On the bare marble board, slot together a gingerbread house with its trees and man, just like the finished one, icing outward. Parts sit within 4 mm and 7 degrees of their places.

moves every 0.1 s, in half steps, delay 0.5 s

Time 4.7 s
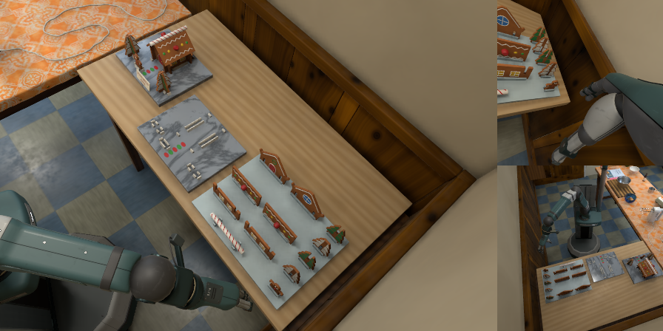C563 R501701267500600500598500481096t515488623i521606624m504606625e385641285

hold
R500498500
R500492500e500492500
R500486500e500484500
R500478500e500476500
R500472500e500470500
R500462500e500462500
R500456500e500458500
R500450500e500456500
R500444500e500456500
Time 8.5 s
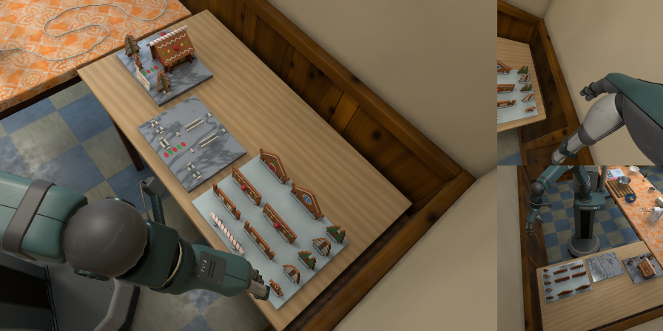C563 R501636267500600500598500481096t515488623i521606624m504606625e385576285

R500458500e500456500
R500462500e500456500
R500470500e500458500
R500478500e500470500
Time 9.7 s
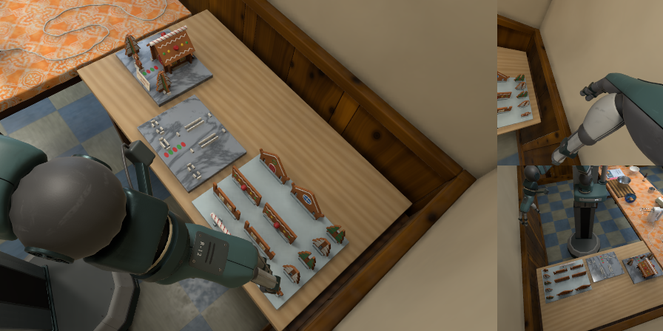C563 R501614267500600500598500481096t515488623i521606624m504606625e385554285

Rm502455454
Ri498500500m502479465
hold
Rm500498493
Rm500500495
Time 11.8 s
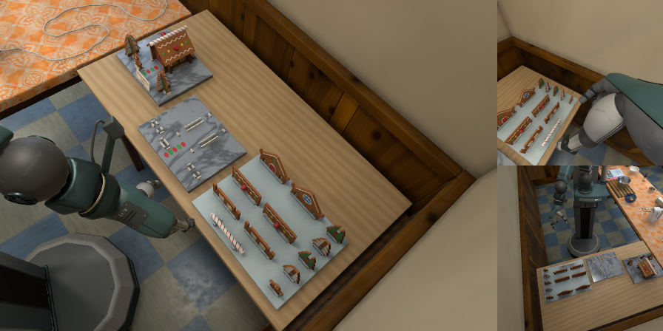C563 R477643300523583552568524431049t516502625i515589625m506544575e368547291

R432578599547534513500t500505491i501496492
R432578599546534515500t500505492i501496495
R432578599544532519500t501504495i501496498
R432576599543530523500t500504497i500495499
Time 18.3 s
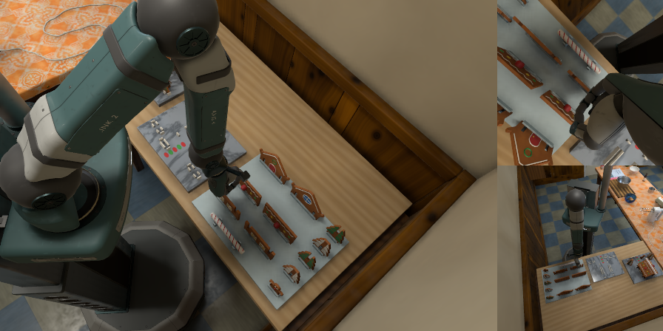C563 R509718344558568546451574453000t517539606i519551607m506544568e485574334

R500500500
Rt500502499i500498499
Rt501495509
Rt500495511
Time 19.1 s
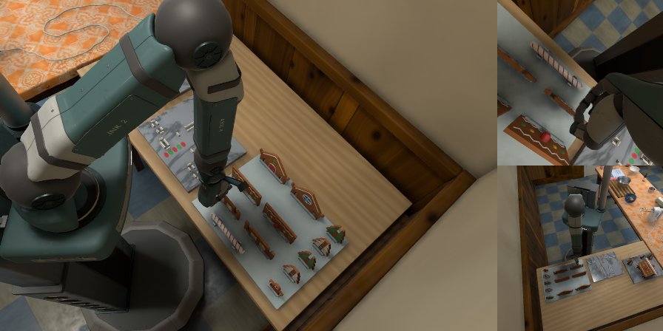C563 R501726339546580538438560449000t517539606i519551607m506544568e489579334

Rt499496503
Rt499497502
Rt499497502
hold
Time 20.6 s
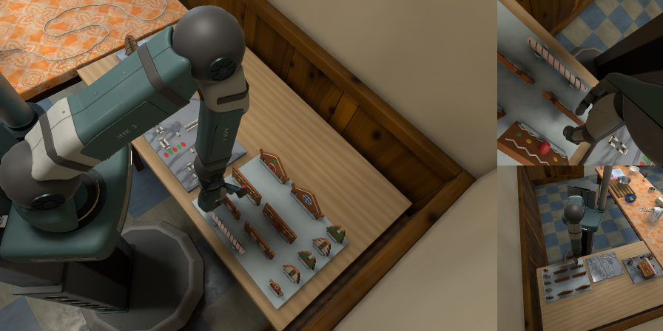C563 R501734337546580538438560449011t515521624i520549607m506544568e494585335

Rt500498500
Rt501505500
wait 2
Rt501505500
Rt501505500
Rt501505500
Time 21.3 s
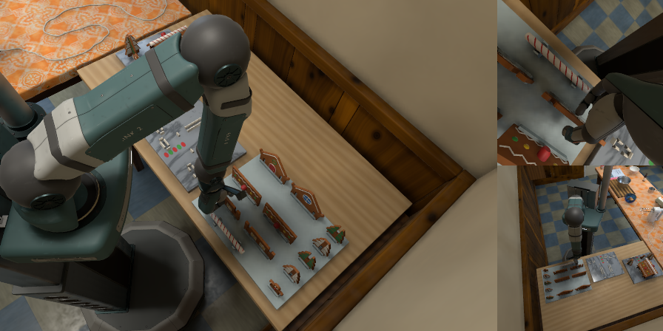C563 R501737337546580538438560449012t517520624i520549607m506544568e496589336

Rt501505500
Rt501505500
Rt501505499
Rt501505499
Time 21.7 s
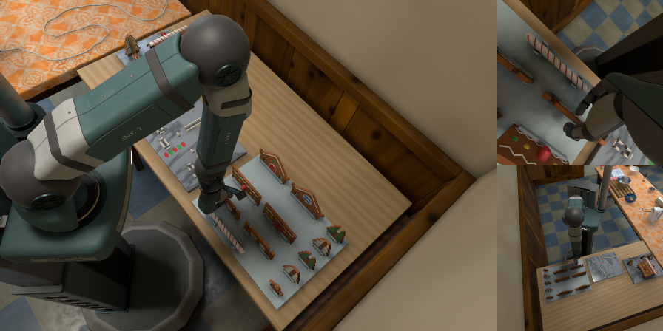C563 R501737337546580538438560449005t518526624i520549607m506544568e496589336

Rt501505499
Rt501505499
hold
R500496500
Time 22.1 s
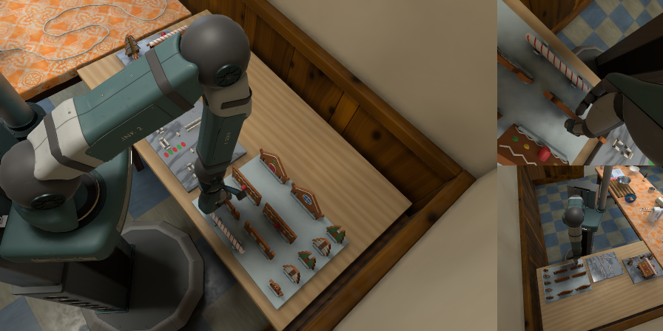C563 R501737337546580538438560449000t519532624i520549607m506544568e496589336

R500488500
R500472500
R498452499
R498426506500494500500
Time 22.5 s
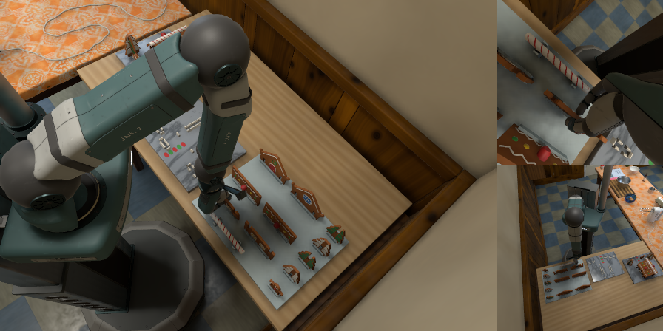C563 R501737337546580538438560449000t519535624i519550607m506544568e496589336

R496410516500484500500
R490418539500464500500
R484436563500444500500
R482458577500432500500
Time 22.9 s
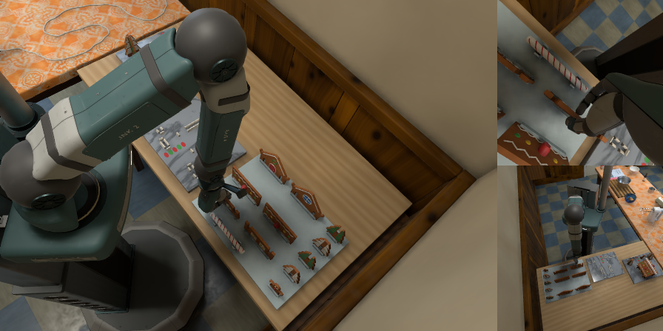C563 R501733337546580538438560449000t520535624i519550607m506544568e494586336

R485476581500430500500
R485488581500430500500
R484494582500430500500
R483498586500430500500
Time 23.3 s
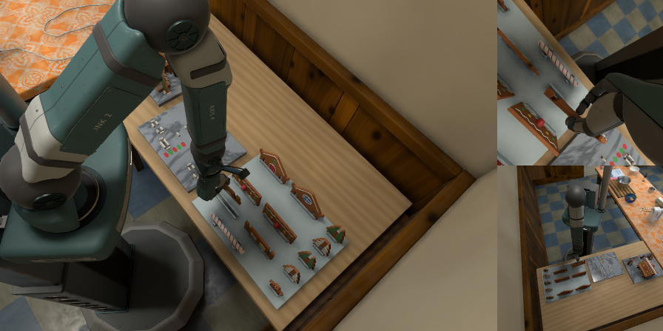C563 R499716343539580546449560439000t520535624i519550607m506544568e482571333

R484500589500430500500
R484502589500430500500
R484510589500430500500
R485532581500436500500
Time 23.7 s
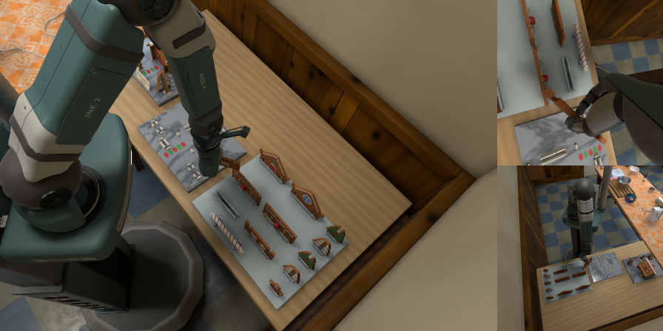C563 R494711361511580559485560421000t520535624i519550607m506544568e473566339

R487556571500446500500
R493572547501466498500
R497576523503484499500
R498560506501494498500
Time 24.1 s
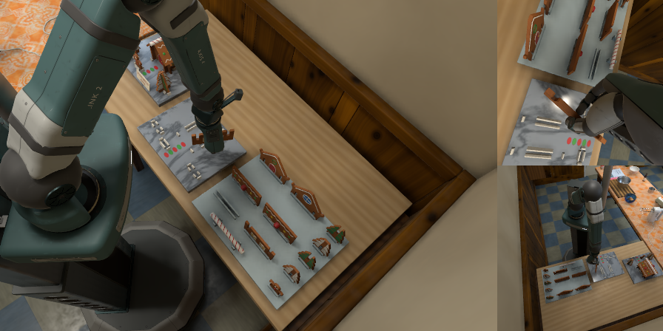C563 R490712379481580557525560424000t520535624i519550607m506544568e469568348

R500540500
R500518500
hold
hold
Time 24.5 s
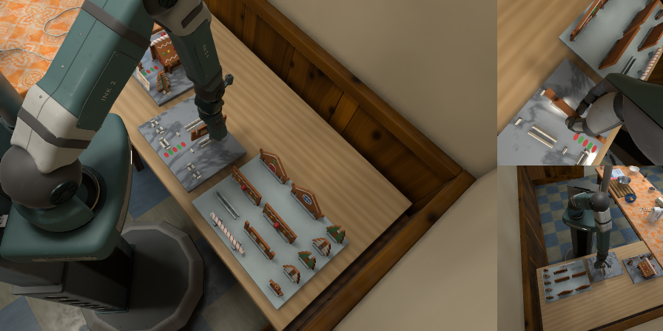C563 R487724392463580547548560436000t520535624i519550607m506544568e470579359

hold
R502502494500496500500
R504506491500490500500
R501512492
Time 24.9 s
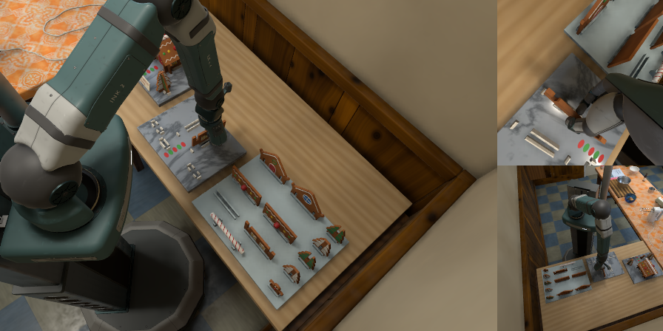C563 R486731392462580547549560437000t520535624i519550607m506544568e473587363

R499516497500496500500
R497516503
R495512507500498500500
R495506507
R496506505501498498500
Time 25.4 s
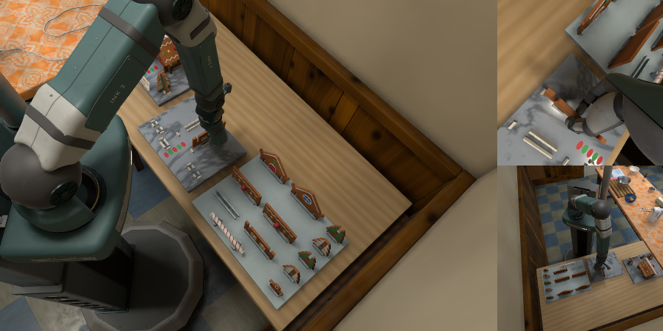C563 R487732391461580546551560439000t520535624i519550607m506544568e474588363

hold
R497504501
R497500501500500500500
hold
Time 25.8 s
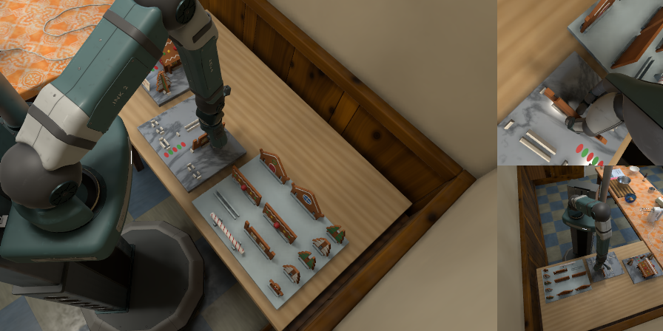C563 R486734391460580545553560440000t520535624i519550607m506544568e474590364

Rt500497500
R500500500
hold
Rt500498500
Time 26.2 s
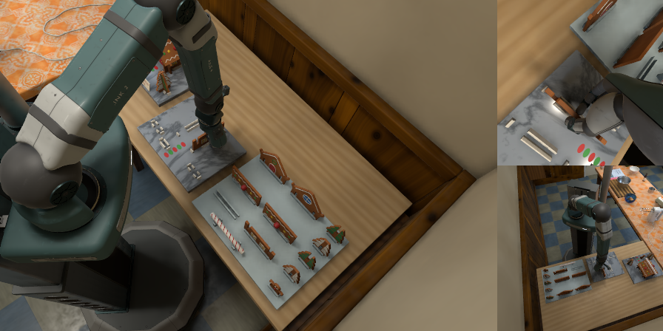C563 R486735392460580545553560441000t520535624i519551607m506544568e474591365

Rt500496501
Rt500496501
Rt500496501
Rt500497501
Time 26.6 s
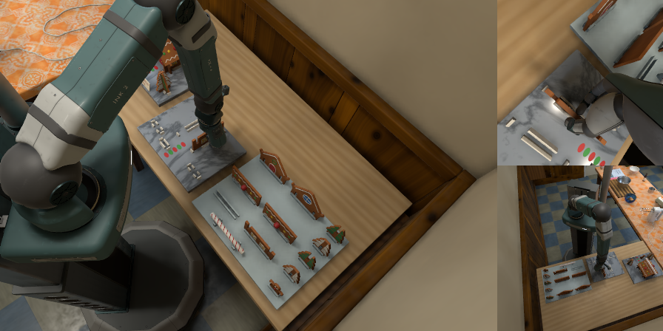C563 R485735392460580545553560441000t520533624i519550607m506544568e474591365

Rt500497500
hold
Rt500498500
Rt500497500
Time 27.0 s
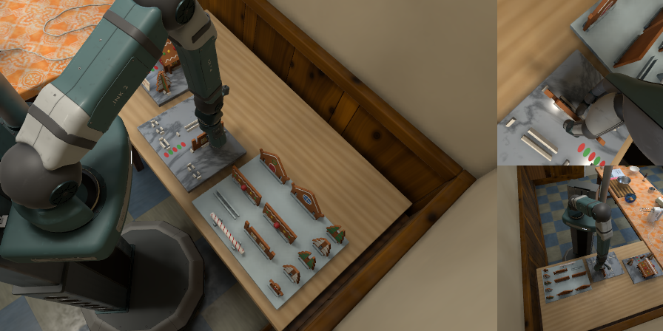C563 R485735392460580545553560441004t520528625i520549607m506544568e474591365

Rt500497500
R500498500t496483500
R501490498
R502476496
R502450496t498495499
R505430493
R526422479500494500500
R552430459500484500500
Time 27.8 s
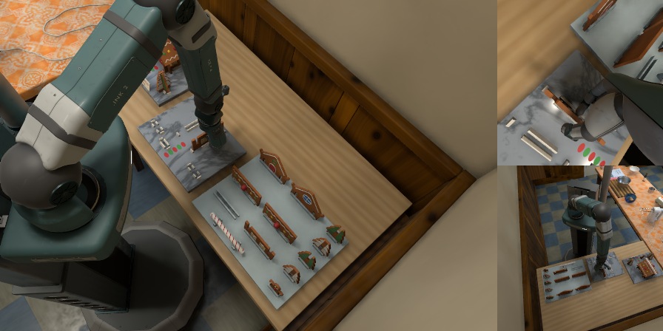C563 R486735392460580545553560441011t519521625i520549607m506544568e474591365

R580454441501476498500
R597478426501470498500
R605494421501468498500
R607500417501466498500
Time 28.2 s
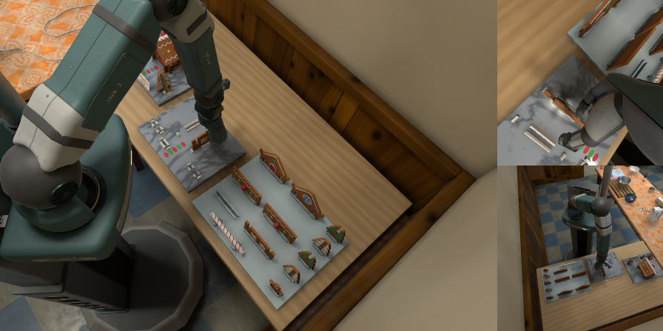C563 R486726391460580545553560441023t516508625i520549607m506544568e472583361

R607502417499462497500
R609502418500460496500
R609502418500458496500
R606502419499456497500
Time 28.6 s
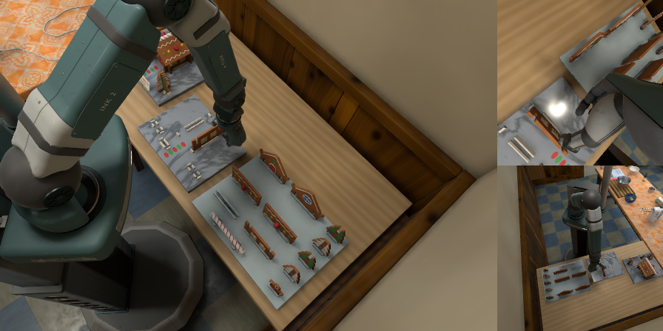C563 R501715380454580539563560450024t515508624i520549607m506544568e477575348

R606500419499452497500
R606500419498450495500
R606502419498450495500
R606502419497448497500
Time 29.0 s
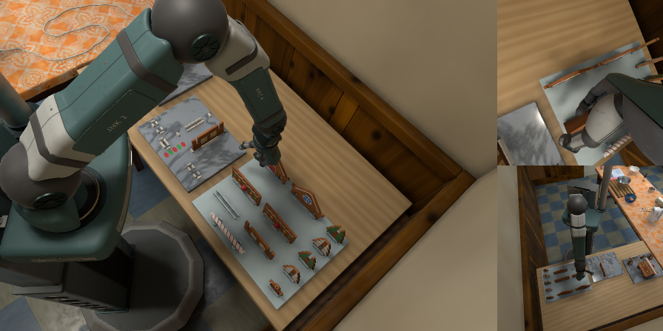C563 R523716362447581525574559468024t515508624i520549607m506544568e489579335

R605502421497444497500
R605502423495444496500
R602500424495446496500
R596500428495446496500
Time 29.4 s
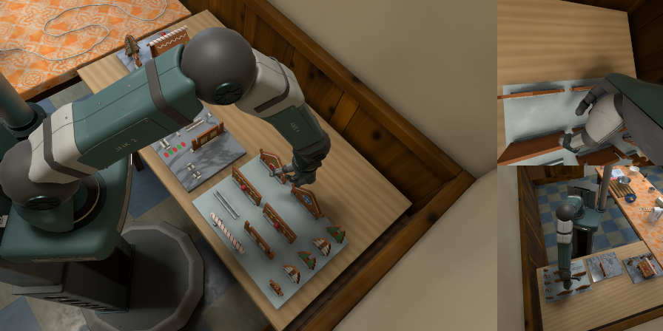C563 R546716345443582506582557494024t515508624i520549607m506544568e498587325

R581504439497454497500
R562510452497464497500
R538516473497478497500
R516520487499490497500
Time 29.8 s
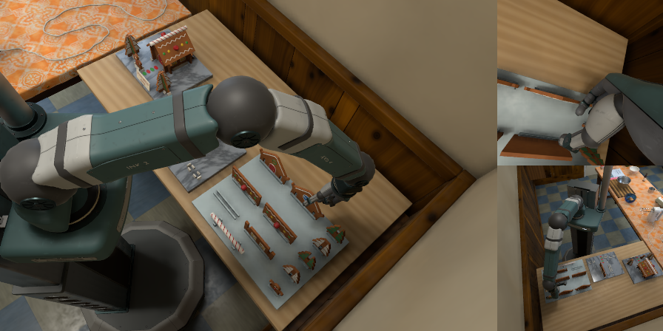C563 R568716327447583482579556525024t515508624i520549607m506544568e506600316

R506514496
hold
hold
hold
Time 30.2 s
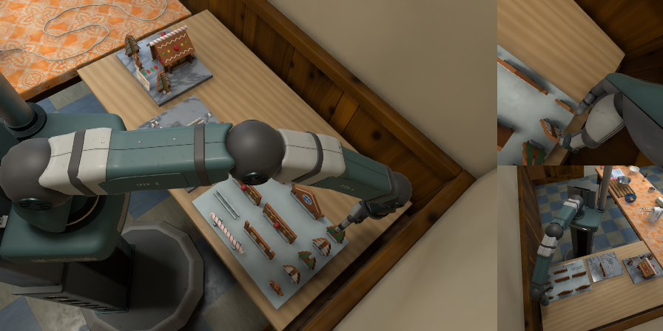C563 R585717313457583464568555548024t515508624i520549607m506544568e511617310

Rt500508500
Rt500514500
Rt500513500
hold
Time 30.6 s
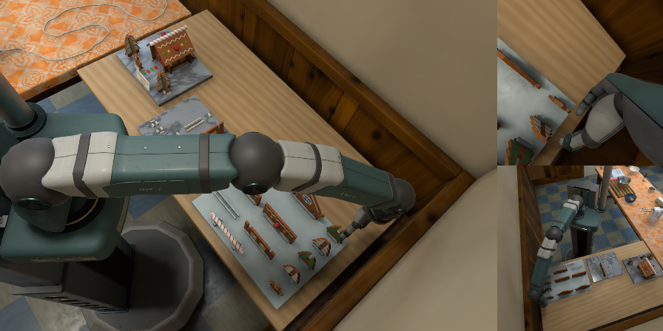C563 R588720312460583462566555551024t515508624i520549607m506544568e512622310

hold
hold
hold
hold
hold
